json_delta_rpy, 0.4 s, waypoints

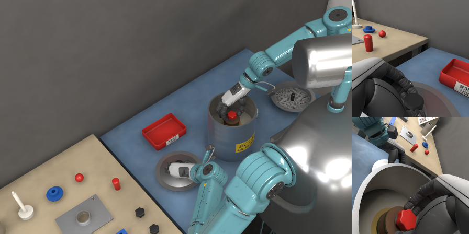R 441 4 172, 0 -2 -100, 33 95 -2, 37, tips 15 20 124, 21 73 126, 4 73 125. L 456 236 48, 62 -35 -71, -49 -87 0, 24, tips 14 -28 124, 20 -67 125, 4 -66 125. Base. Camera -305 686 1283, 58 -34 -74, -57 -82 -6

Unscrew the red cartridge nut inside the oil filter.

{"right": {"position": {"x": 0.4, "y": 0.6, "z": -0.1}, "rotation": {"roll": 0.4, "pitch": -0.1, "yaw": -42.6}, "thumb": {"thumb_x": 0.1, "thumb_y": -0.7, "thumb_z": 0.0}, "index": {"index_x": -0.2, "index_y": 0.0, "index_z": 0.0}, "middle": {"middle_x": 0.0, "middle_y": -0.3, "middle_z": -0.1}}, "left": {"position": {"x": 0.0, "y": -0.2, "z": -0.1}, "rotation": {"roll": 0.1, "pitch": -0.1, "yaw": 0.0}, "grip": 0.09, "thumb": {"thumb_x": 3.0, "thumb_y": -23.9, "thumb_z": -8.0}, "index": {"index_x": -0.6, "index_y": 16.9, "index_z": -5.8}, "middle": {"middle_x": 0.2, "middle_y": 7.4, "middle_z": -3.0}}}
